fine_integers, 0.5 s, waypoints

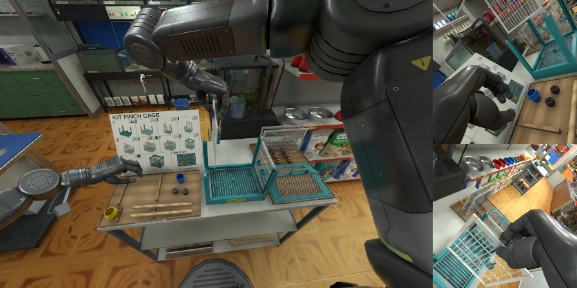R 448 -31 403, 2 -11 -99, 27 -96 11, 0, tips 17 42 123, 21 56 126, 3 52 125, -12 48 121, -28 51 109. L 405 266 172, 27 -39 -88, -51 72 -47, 16, tips 15 -31 125, 24 -62 125, 6 -62 125, -10 -40 66, -21 -39 60. Base. Head -5 43. Camera 75 -4 628, 73 -6 -68, -9 -100 0
44791,-3097,40327,29990,4071,4,0,1699,4204,12347,2134,5579,12572,333,5162,12478,-1230,4795,12123,-2757,5074,10934,40528,26649,17237,-8759,27785,-6994,1580,1486,-3126,12452,2367,-6199,12513,641,-6212,12543,-960,-4014,6576,-2149,-3911,5958,0,0,0,-861,7509

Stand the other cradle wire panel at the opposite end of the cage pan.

44489,-1413,40069,30156,2953,65,0,1499,7704,10247,1869,2903,11171,502,4035,11893,-1123,4433,11897,-2748,5071,10935,40511,26615,17262,-8735,27823,-6923,1619,1497,-3104,12456,2366,-6206,12512,639,-6229,12551,-961,-4027,6632,-2113,-3925,5959,-86,41,1,-854,7491
